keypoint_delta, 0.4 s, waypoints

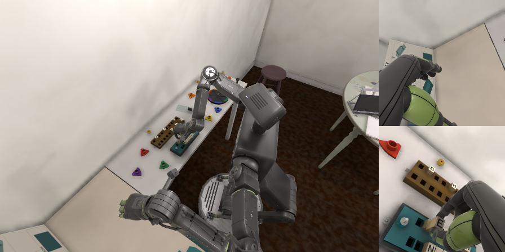R -63 999 732, -4 100 2, -82 -4 57, 6, tips 15 31 124, 16 59 126, 7 45 62, -10 42 56, -22 42 51. L -156 707 215, 0 100 0, 94 0 -33, 96, tips 15 12 123, 21 -106 124, 4 -106 125, -13 -107 122, -28 -104 102. Base. Camera 1087, 0 77 64, 100 0 0

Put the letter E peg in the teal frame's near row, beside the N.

R525506486497499504508500497t502516495i503484494m500500500r500500500l500500500 L500500500500500500500500500 B500500500
